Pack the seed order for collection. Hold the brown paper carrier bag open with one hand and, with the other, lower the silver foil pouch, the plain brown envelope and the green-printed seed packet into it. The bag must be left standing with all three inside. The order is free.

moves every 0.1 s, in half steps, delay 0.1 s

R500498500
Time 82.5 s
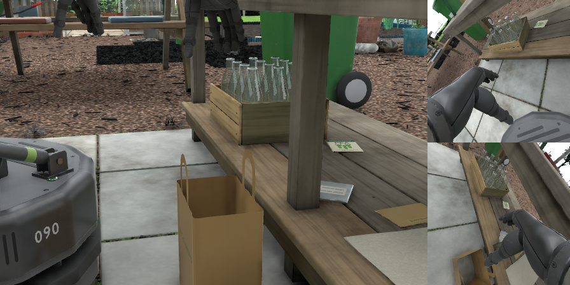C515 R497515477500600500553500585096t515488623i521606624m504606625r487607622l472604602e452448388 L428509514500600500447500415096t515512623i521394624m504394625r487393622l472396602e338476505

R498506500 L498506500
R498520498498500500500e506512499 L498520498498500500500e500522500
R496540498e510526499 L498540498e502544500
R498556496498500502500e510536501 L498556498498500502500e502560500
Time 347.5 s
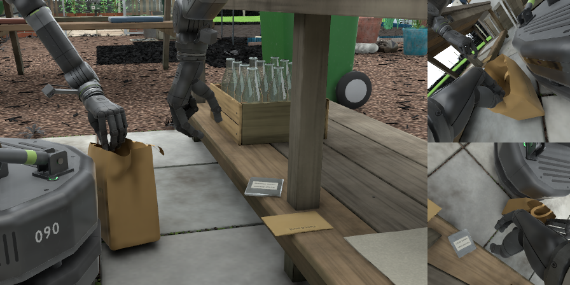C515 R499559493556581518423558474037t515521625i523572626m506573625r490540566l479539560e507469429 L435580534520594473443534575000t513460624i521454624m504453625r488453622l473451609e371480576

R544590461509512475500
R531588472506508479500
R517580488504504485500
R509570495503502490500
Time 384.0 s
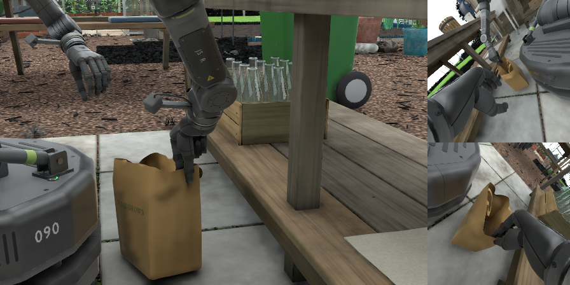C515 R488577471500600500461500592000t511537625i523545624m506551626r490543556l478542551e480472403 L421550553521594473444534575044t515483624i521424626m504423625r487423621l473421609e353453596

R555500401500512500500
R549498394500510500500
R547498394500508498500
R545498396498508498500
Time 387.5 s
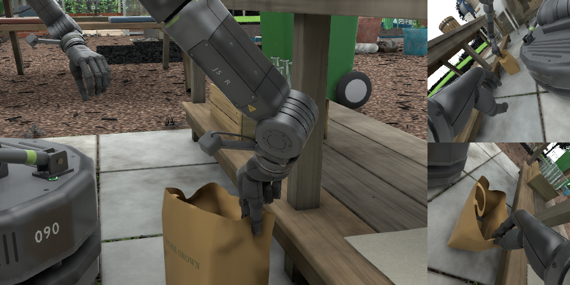C515 R516582429500600500481500598000t511537625i522544624m506550626r490543556l478542551e475476403 L421550553520594473443534575044t515483624i521424626m504423625r487423621l473421609e353453596

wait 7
Rt505516495i500501500m500494497r500500501l500500501
R500496500t504500499i503517504m501509500r500500503l501498502
Rt504481500i503531503m500523500r500498508l501499504
Rt503473499i503534501m500527499r500499506l500498504
Ri500523499m500523499r500499503l500499503
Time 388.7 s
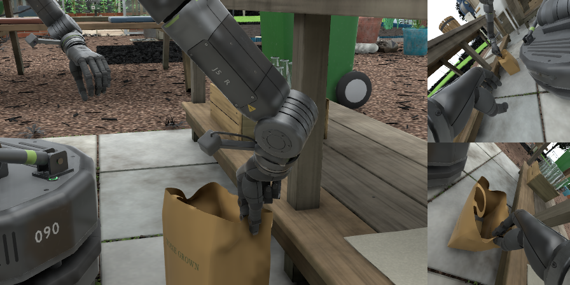C515 R516582429500600500481500598008t514535625i525558628m507559626r490542559l479541553e475476403 L421550553520594473443534575044t515483624i521424626m504423625r487423621l473421609e353453596

Ri499512498m500513499r500500502
Rr500500502l500500502
Ri499502499
Rr500500502l500500502
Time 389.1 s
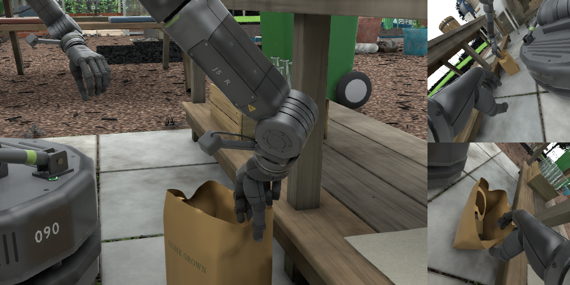C515 R516582429500600500481500598055t515512624i524582626m507582625r490541564l478540556e475476403 L421550553520594473443534575044t515483624i521424626m504423625r487423621l473421609e353453596

hold
Rr500499501l501500501
R498496500l501500501
R498494500
hold
R500484498
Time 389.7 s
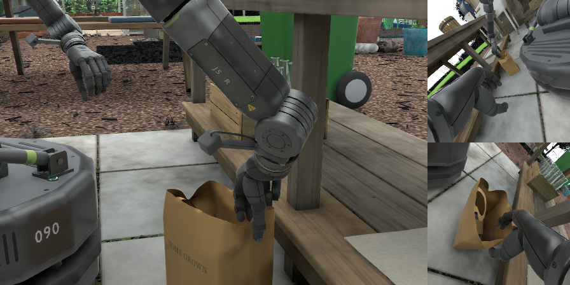C515 R516582429500600500481500598056t515512624i524582625m507582625r490540566l479540559e475475403 L421550553520594473443534575044t515483624i521424626m504423625r487423621l473421609e353453596

R500464498
R500438500
R498416502e500426448
R492398505500496500500e500408444
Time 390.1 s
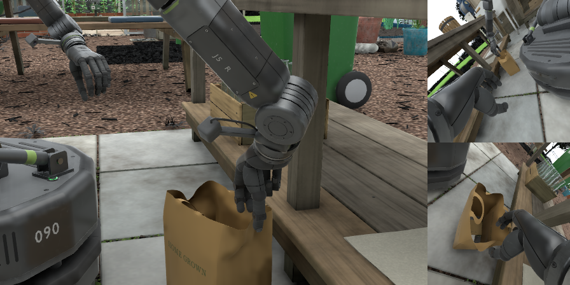C515 R516576429500600500481500598056t515512624i524582625m507583625r490540566l479540559e474470398 L421550553520594473443534575044t515483624i521424626m504423625r487423621l473421609e353453596

R485392508500492500500e502404449
R479392512502490500500e493408456
R477400513502490500500e496416466
R477408513500490500500
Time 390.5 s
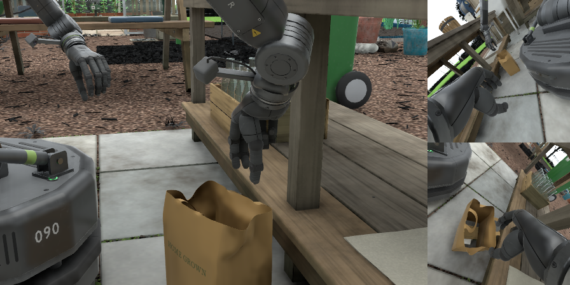C515 R513556431500600500477500597056t515512624i524582625m507583625r490540566l479540559e474452388 L421550553520594473443534575044t515483624i521424626m504423625r487423621l473421609e353453596

R479420512500490500500
R483434510500492500500
R487448506502494500500
R490464503
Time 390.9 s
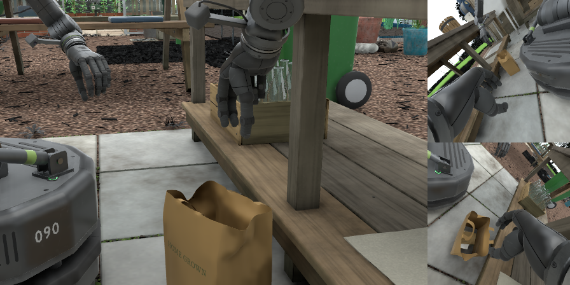C515 R509539433500600500471500596056t515512624i524582625m507583625r490540566l479540559e472438383 L421550553520594473443534575044t515483624i521424626m504423625r487423621l473421609e353453595

R496482502e492496497
Re498504500
R500498500500500500500
hold
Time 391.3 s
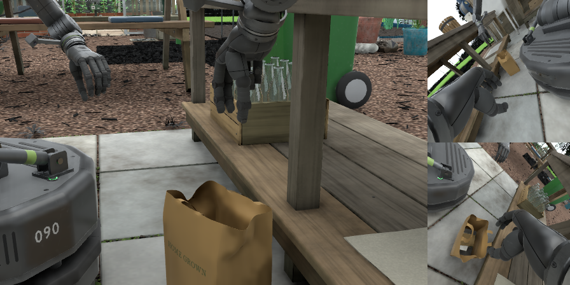C515 R508535434500600500469500595056t515512624i524582625m507583625r490540566l479540559e470436382 L421550553520594473443534575044t515483624i521424626m504423625r487423621l473421609e353454596

hold
hold
hold
hold
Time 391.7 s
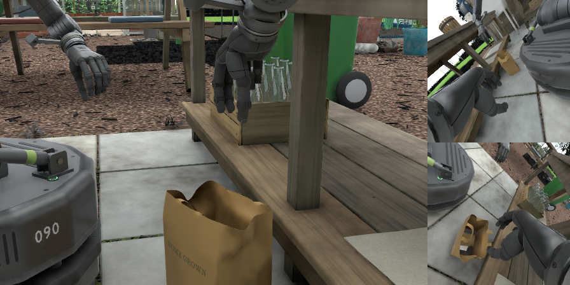C515 R508535434500600500469500595056t515512624i524582625m507583625r490540566l479540559e470436382 L421550553520594473443534575044t515483624i521424626m504423625r487423621l473421609e353453596

hold
hold
hold
hold
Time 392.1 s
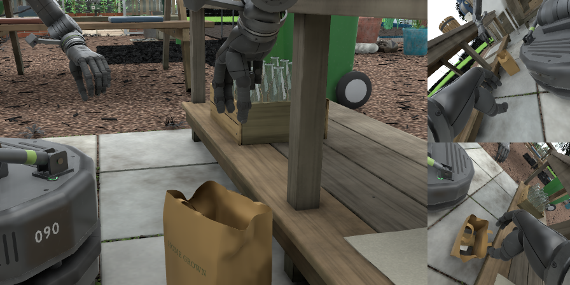C515 R508535434500600500469500595056t515512624i524582625m507583625r490540566l479540559e470436382 L421550553520594473443534575044t515483624i521424626m504423625r487423621l473421609e353453595

done
